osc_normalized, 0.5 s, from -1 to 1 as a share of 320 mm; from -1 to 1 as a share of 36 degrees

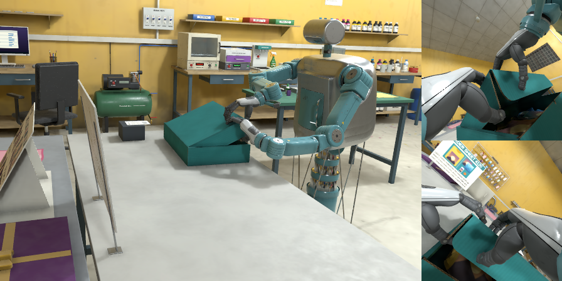R 601 122 164, 45 -1 -89, 89 -4 45, 61, tips 14 6 124, 21 82 125, 4 83 125. L 617 171 133, 24 -89 -39, -47 24 -85, 67, tips 14 -13 124, 21 -95 125, 3 -95 126. Base. Camera 1344 1738 568, -35 -90 -27, -93 35 5

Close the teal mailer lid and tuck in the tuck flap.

[0.000, 0.000, 0.000, 0.000, 0.000, 0.000, 0.04, -0.001, -0.003, 0.000, 0.001, -0.003, 0.000, 0.000, -0.006, 0.000, 0.004, -0.001, 0.006, 0.000, 0.000, 0.000, -0.45, -0.010, 0.034, 0.002, 0.000, -0.026, -0.003, -0.002, -0.019, 0.000, 0.000, 0.000, 0.000]
